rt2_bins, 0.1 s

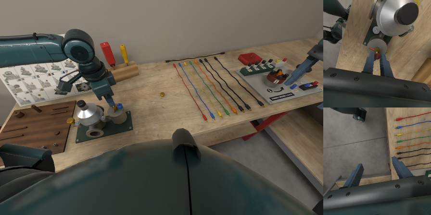R 366 -318 1102, -1 0 -100, 89 46 -1, 75. L 368 249 964, 2 -1 -100, 79 62 1, 16. Base. Head 8 53. Camera 103 11 1316, 60 9 -80, 15 -99 0

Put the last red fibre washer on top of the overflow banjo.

0 128 128 128 128 128 128 81 128 128 125 128 128 128 224 128 128 128 128 128
